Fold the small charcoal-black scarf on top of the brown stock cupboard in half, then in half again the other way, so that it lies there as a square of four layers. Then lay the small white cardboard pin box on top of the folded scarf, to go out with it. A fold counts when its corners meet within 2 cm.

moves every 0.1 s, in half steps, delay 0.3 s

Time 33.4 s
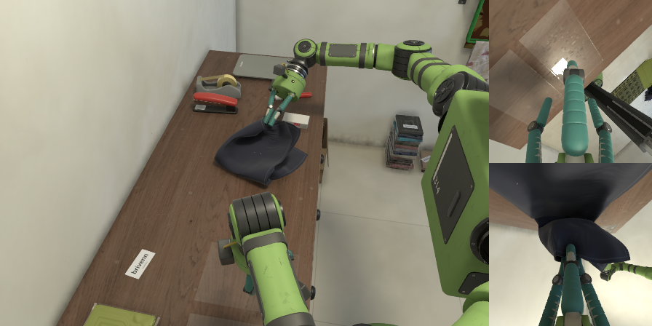C540 R518662487454552428587543475007e609622501 L508655364506594534537467587075e527609279

R517556528495500504500
R512538517
hold
hold
R500502500
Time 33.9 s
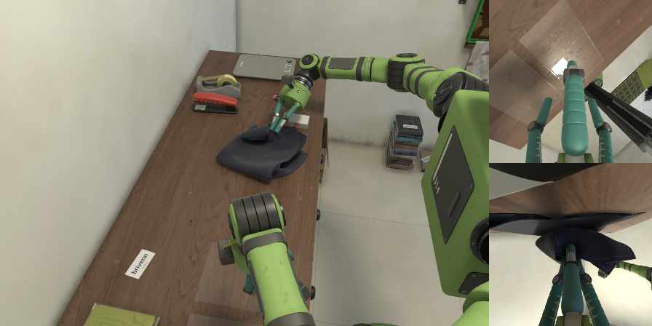C540 R524675496452546425585545472007e605631498 L508655364506594534537467587075e527609279

hold
hold
hold
hold
hold
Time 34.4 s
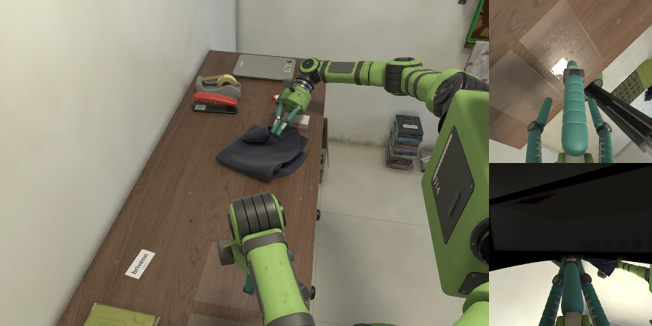C540 R524677496452545425585545472007e605632498 L508655364506594534537467587075e527609279

hold
R497492499500500500518
R496482495500500500540
R496474493500500500540
R499474496500500500531
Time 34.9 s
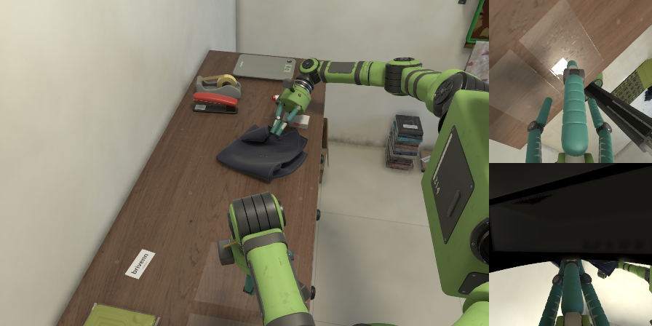C540 R524677496452545425585545472007e605632498 L508655364506594534537467587075e527609279

R507478508
R517482528
R531480549
R540472565502500499500
R547460573507500496500
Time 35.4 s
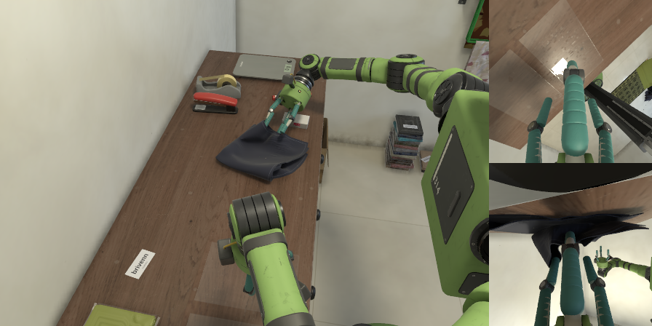C540 R524673496452545425585545472051e606629499 L508655364506594534537467587075e527609279

R550450576514500491500
R548444571522498484500
R541444562527500481500
R528460541522500484500
hold
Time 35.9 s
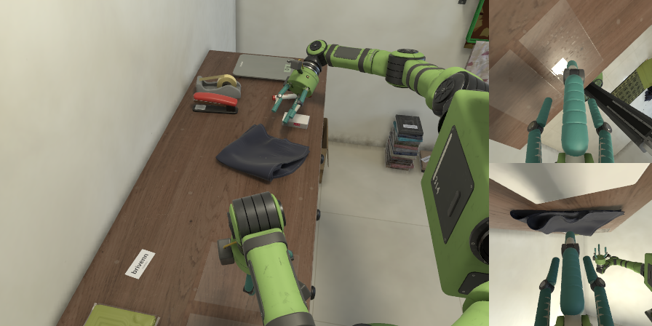C540 R532666509453550427586544474051e606624500 L508655364506594534537467587075e527609279

hold
R501498502
hold
hold
R486502496497506503500
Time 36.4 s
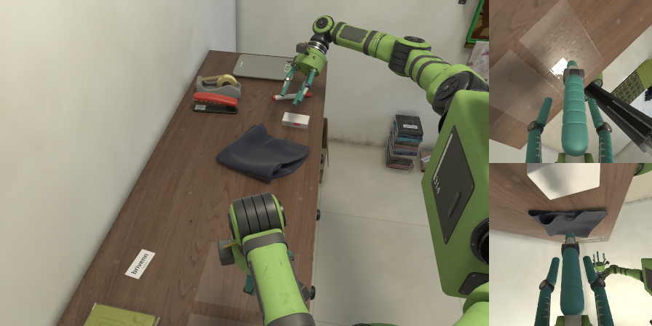C540 R537659516457561434589539479051e607619501 L508655364506594534537467587075e527609279

R472506492493512504500
R454514488488518508500e499506498
R445522486485524511500e503514497
R443534485485526513500e503520497
R443540485485528513500e508530493
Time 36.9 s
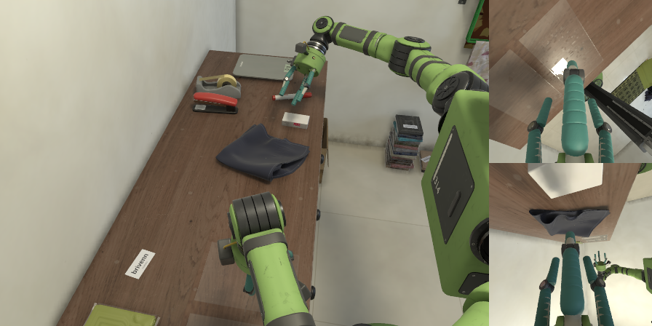C540 R534660515454560434588540475051e607620501 L508655364506594534537467587075e527609279

R446546484487526513500e504530494
R453550486487524513500
R462550487489520512500
R470548491490516509500e498542486
R481532494e497534490
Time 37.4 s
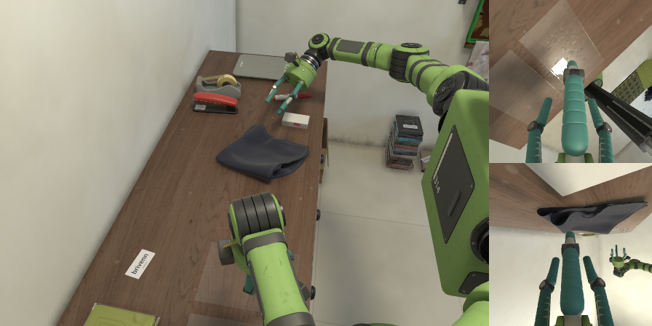C540 R523667512439549438579544457051e607625500 L508655364506594534537467587075e527609279

R491520497
hold
hold
R500500500
hold
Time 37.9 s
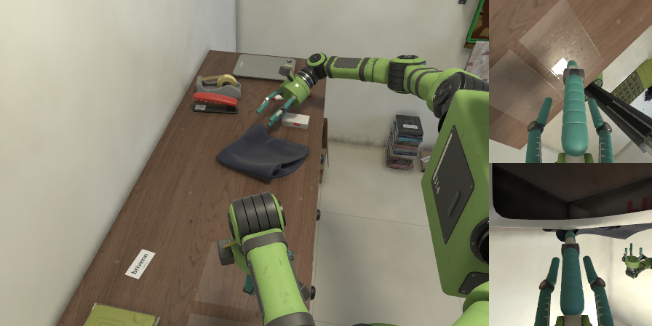C540 R518674511431542441573545448051e607631498 L508655364506594533537467587075e527609279

R493500498
R484502490
R474504483
R468502479
R467500477
R468500479
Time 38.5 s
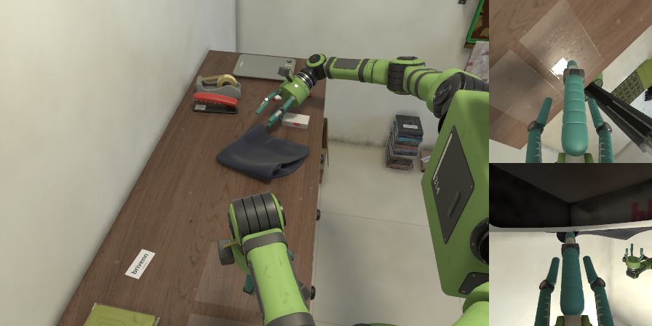C540 R517674510431542441573545448051e606632498 L508655364506594533537467587075e527609279

R470498485
R470498493
R472496503
R473496509
R475496514
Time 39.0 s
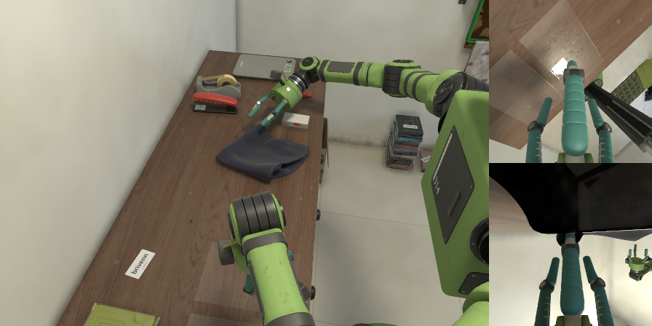C540 R511674506431542441573545448051e602634497 L508655364506594533537467587075e527609279

R478496516
R486498515
R500498513
R515498514
R527496519
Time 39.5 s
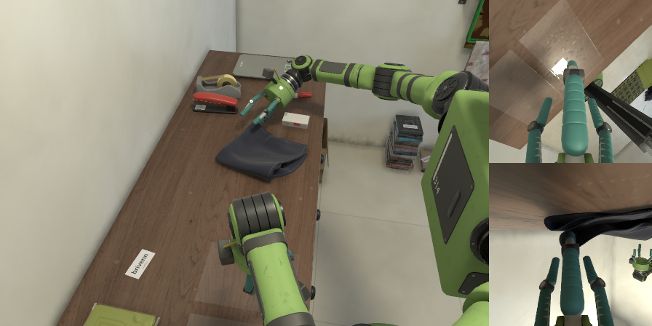C540 R506674508431542441573545448051e595635496 L508655364506594533537467587075e527609279

R536492526
R541488531
R546474531
R546454531
R539450523
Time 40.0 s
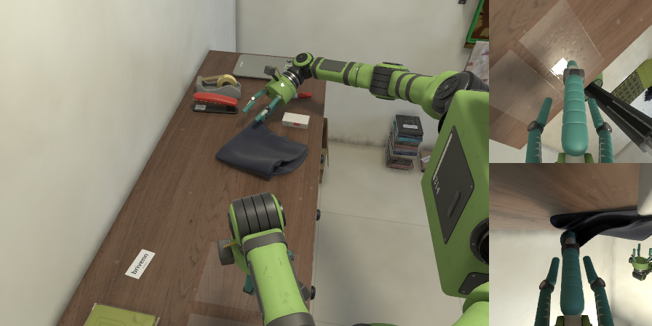C540 R509673511431542441573545448051e596634496 L508655364506594534537467587075e527609279

R525462513
R512482505500500500500
hold
hold
hold
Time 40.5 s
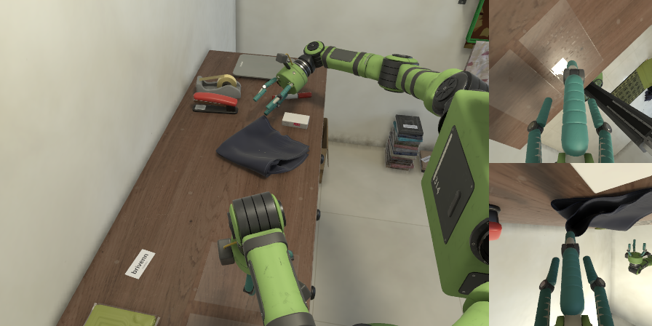C540 R517665516431542441573545448051e602629499 L508655364506594534537467587075e527609279

hold
hold
R504496492510498497500
R509492482520494496503
R518486471531490492500
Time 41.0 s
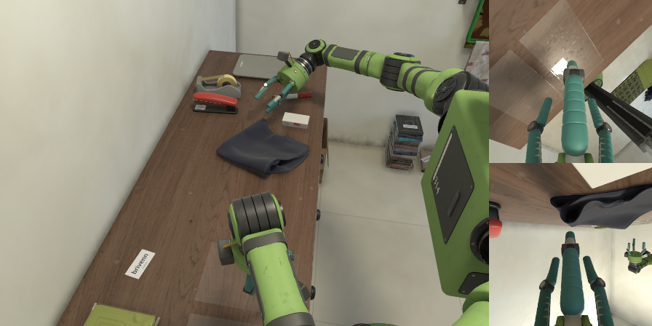C540 R517665516431542441572545448051e602629499 L508655364506594534537467587075e527609279

R525484460539486490505
R528484455542482486500
R529488453544480486500
R529492453543478484500
R529496453543476484504
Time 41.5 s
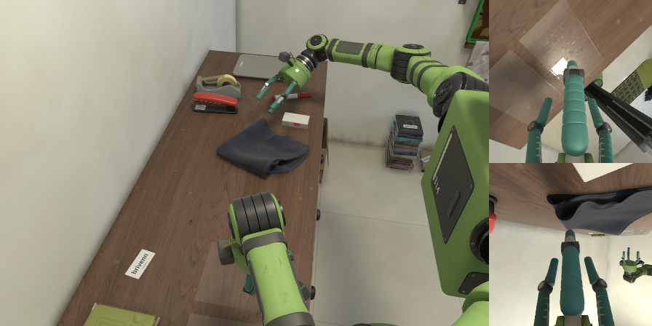C540 R520663512436555446577550460056e612619501 L508655364506594533537467587075e527609279

R529496453543476482500
R529498455541474483500e511440496
R530500457540474481500
R530502457538472481504
R528504457537472479500
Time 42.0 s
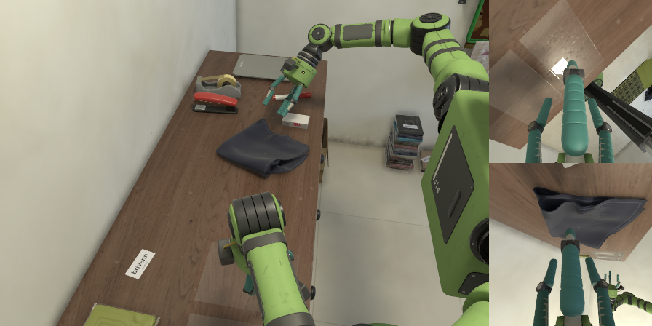C540 R525662503451576457586549488060e617601502 L508655364506594533537467587075e527609279

R530508457535470478500
R529514455535470478503
R530520457532470477505e484514503
R529526459532470477500e473500502
R528528462530472476500
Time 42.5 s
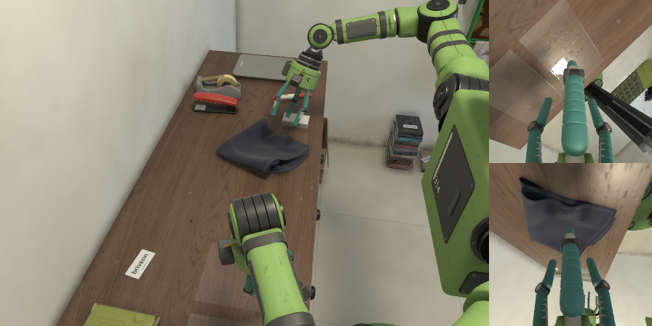C540 R531662494469591471592536517066e617596501 L508655364506594533537467587075e527609279

R527532460530470476500
R528538455527468474504
R529544453524466471500
R529548455524468469500
R527546460520472472500
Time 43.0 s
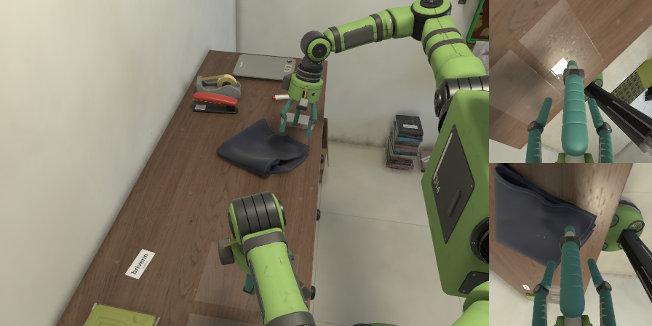C540 R537668486489599489590515541072e609590501 L508655364506594533537467587075e527609279

R522542465516476478500
R513544477510484486500
R508548487
R503548497501496497500
R502544499
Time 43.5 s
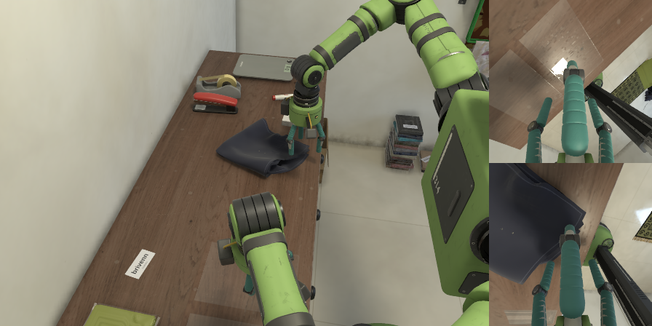C540 R543677478509600504580491559073e591581496 L508655364506594533537467587075e527609279

R500530500
R500518500500500500500
R497510499501498497500
R495506497501496496490
R492504496503494495490
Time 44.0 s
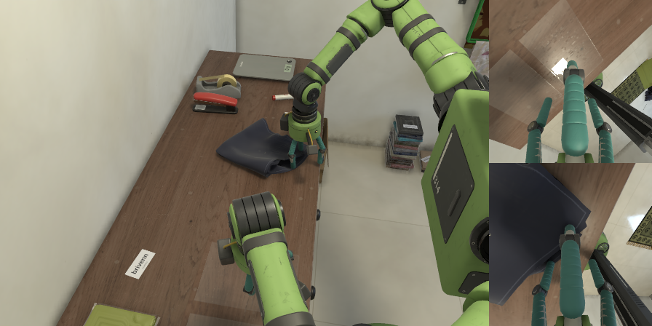C540 R543684477510599505578489561073e586583495 L508655364506594533537467587075e527609279

R492504496504494492490
R492504496504492492490
R491504497504492492490
R495504497504492492490
hold
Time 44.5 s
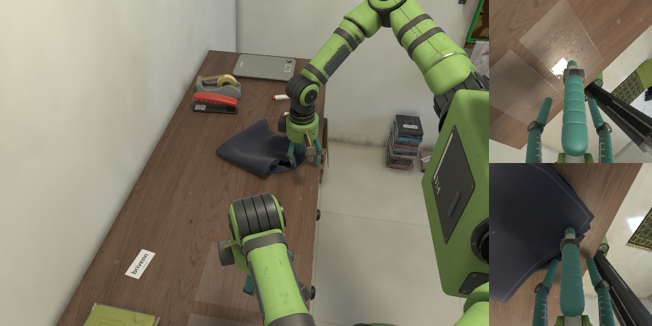C540 R541684476511599506576487563059e582582493 L508655364506594534537467587075e527609279

R500504500
hold
hold
hold
R505506503498504501500
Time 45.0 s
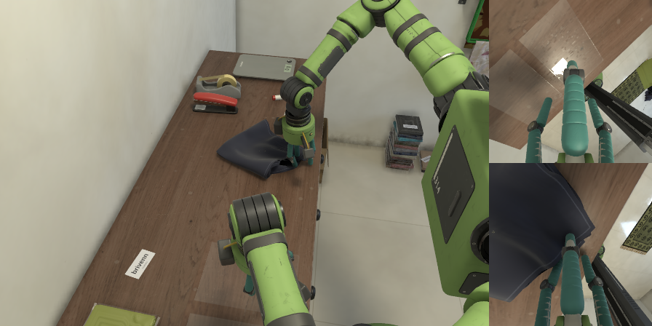C540 R540684475514599509573484566043e579582492 L508655364506594534537467587075e527609279

R510506505497506503512
R515508508495510504500
R516508510496510506517
R516508510
R513508508497508505508
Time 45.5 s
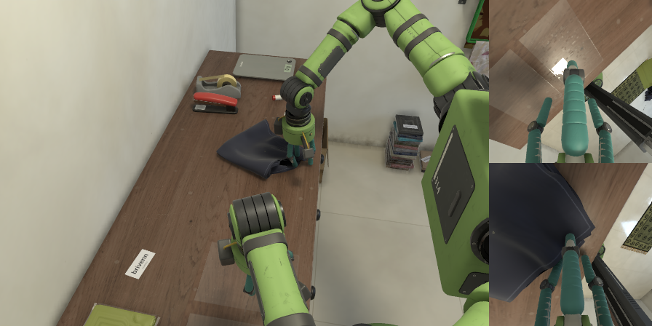C540 R541684475513599508575485565054e581582493 L508655364506594534537466587075e527609279

hold
hold
R506500504
R503492503
R503472503501502497500
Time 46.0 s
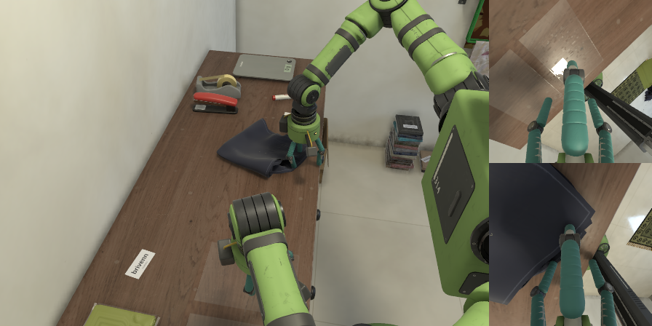C540 R543685476510599505578489561074e586583495 L508655364506594534537466587075e527609279

R501454502500504500490
R497452499497516503495
R495464497496530508489
R492480496493542511500
R491490497491548511484
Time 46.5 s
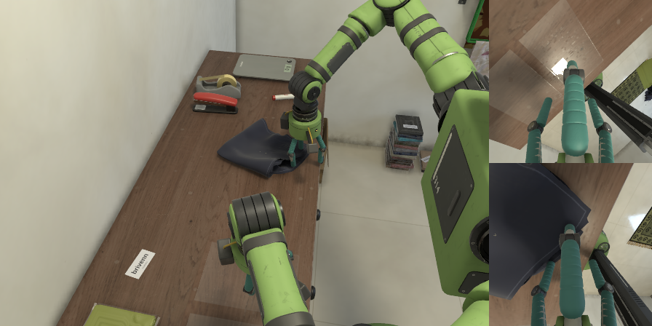C540 R543681477510599505579489560075e590581496 L508655364507594533537467587075e527609279

R491494497489550512500
R491496497489550510487
R489498497489548510500
R489500497489548510495
R489500497488548508500
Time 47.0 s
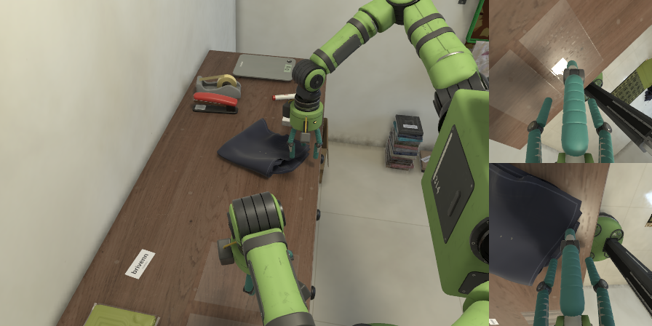C540 R542677476503600497594498535056e596583498 L508655364507594534537467587075e527609279

R491500497487548506495
R491500497485548507500
R491502497485548507497
R491504497485546505500
R491502497487540504500
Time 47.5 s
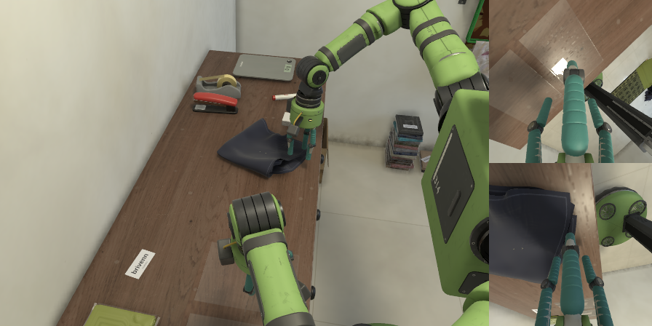C540 R540677476495599489600505502043e601587499 L508655364506594534537467587075e527609279

R493502498490528503500
hold
hold
hold
hold
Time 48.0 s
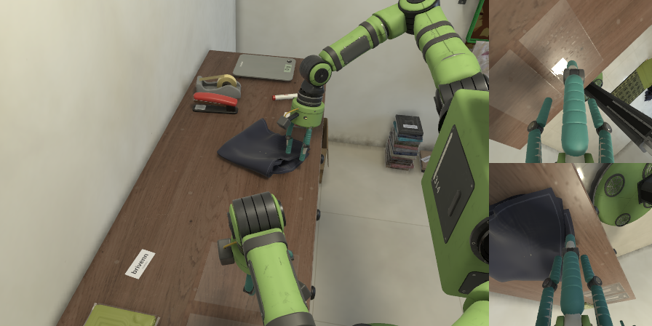C540 R538677475488598483596507474040e605590501 L508655364506594534537467587075e527609279

R500516500
R500532500
R500542500
R500540500
R500528500
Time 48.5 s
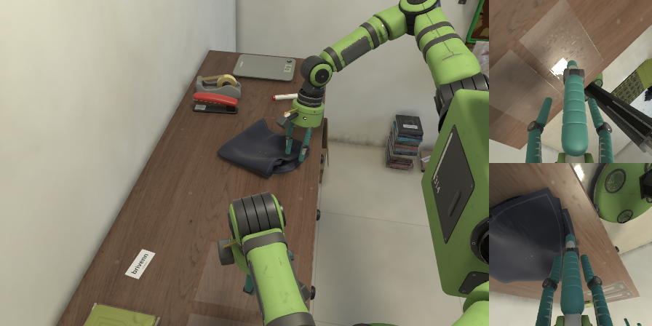C540 R538679475488598482596507473040e605591501 L508655364506594534537467587075e527609279

R500516500500498500500
R501512496501490497500
R497512490503482497508
R496512487505478496500
R495512485505476496513
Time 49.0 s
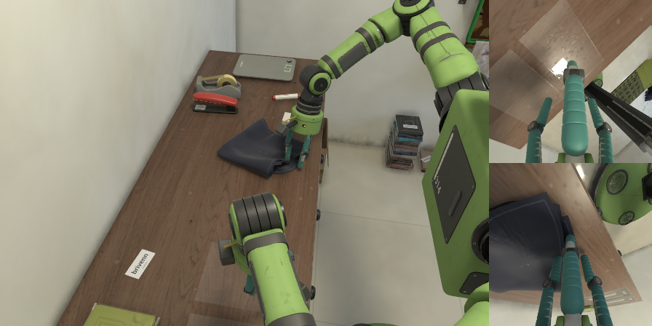C540 R538683475488598483596507474040e601590500 L508655364506594534537467587075e527609279

R497512484505478496500
R497510484505480496508
hold
hold
hold
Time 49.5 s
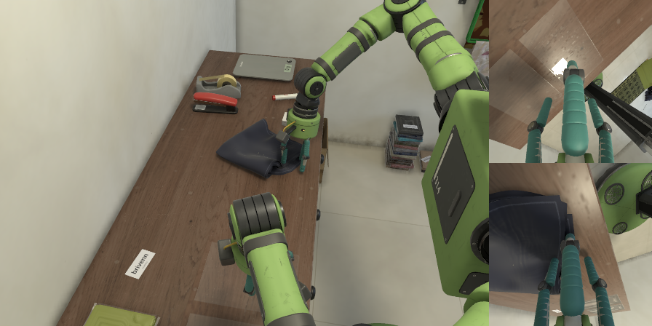C540 R537684472493599486599505489064e594587498 L508655364506594534537467587075e527609279

hold
hold
hold
R499498498
R500486500
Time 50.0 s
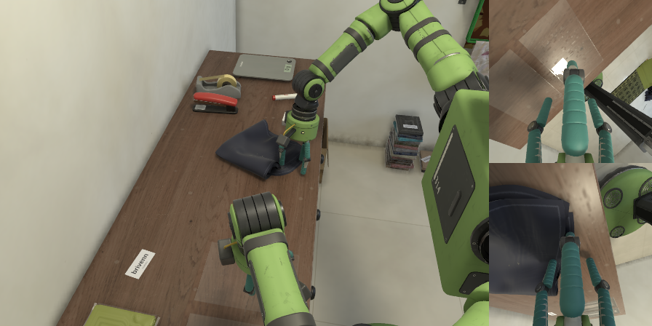C540 R537685472494599487600505492064e593586498 L508655364506594534537467587075e527609279

R501464508
R501442523
R502420544
R503408566503502501506
R501408588505506503500
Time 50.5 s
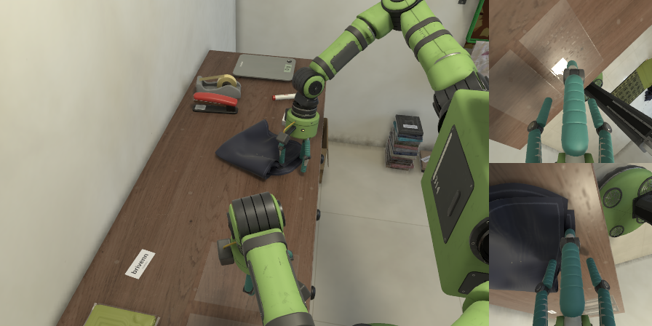C540 R537680473494599487600505492065e596586498 L508655364507594534537467587075e527609279

R502416602509510503510
R502432615512514505500
R503448625513518506505
R503470632514518506500
R502488636515518508504
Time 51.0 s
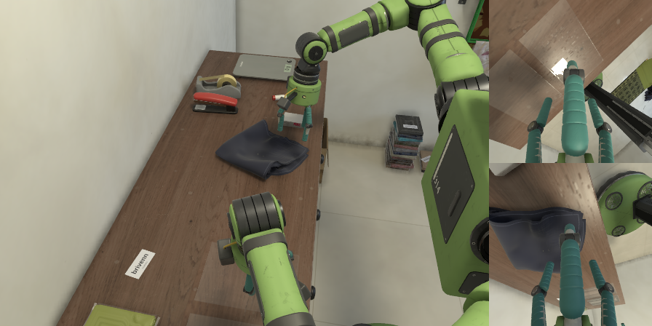C540 R537665487492599490599507489075e607587500 L508655364507594534537466587075e527609279

R502502636513516506500
R502510630513516506500
R503514606510514505500
R501514582510510505500
R499508549
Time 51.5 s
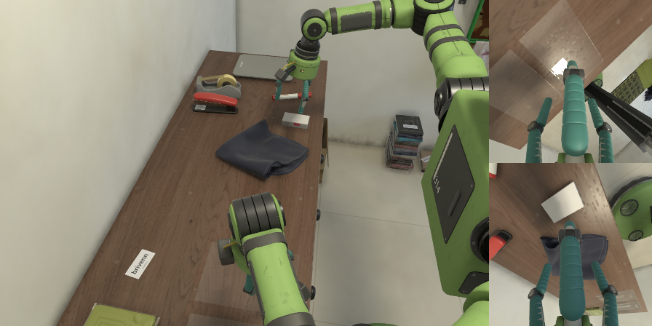C540 R537660515486599500596514477085e612592501 L508655364506594534537467587075e527609279

R500504525
hold
hold
hold
hold
